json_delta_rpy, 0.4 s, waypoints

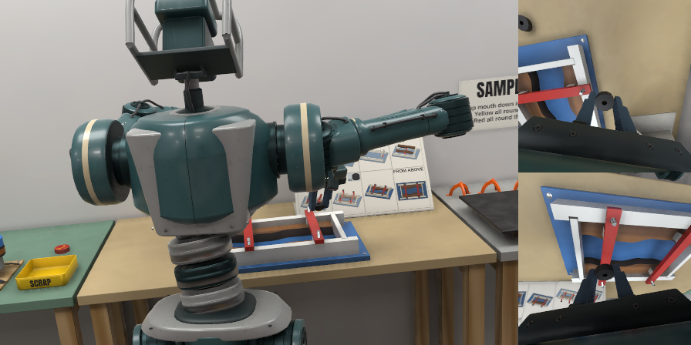R 369 -233 1035, 37 17 -91, -42 91 0, 30. L 540 -17 1036, 0 0 -100, 96 -27 -1, 31. Base. Camera -1149 -230 1550, 96 9 -26, 7 -99 -9

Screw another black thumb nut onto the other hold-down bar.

{"right": {"position": {"x": 0.4, "y": 0.1, "z": -0.2}, "rotation": {"roll": 0.0, "pitch": 0.1, "yaw": 0.0}, "grip": 0.00}, "left": {"position": {"x": 0.4, "y": 0.2, "z": 0.1}, "grip": 0.00}, "base": {"forward": -53.2, "left": 29.4, "turn_left": -3.9}}
